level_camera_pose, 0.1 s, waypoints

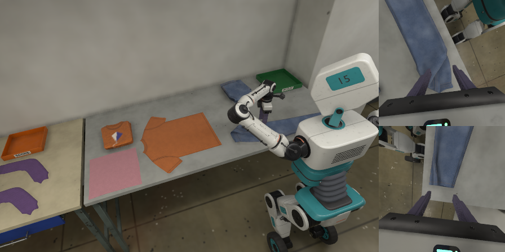R 911 1014 1269, 0 100 0, -30 0 95, 71. L 377 994 1098, 0 100 -1, -4 -1 -100, 70. Base. Camera 1936, -5 67 74, 100 8 0
R728753567500600500470500595071 L594748524500600499496499400070 B500500500

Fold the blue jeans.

R728753567500600501470499595071 L588752527500600500496500400053
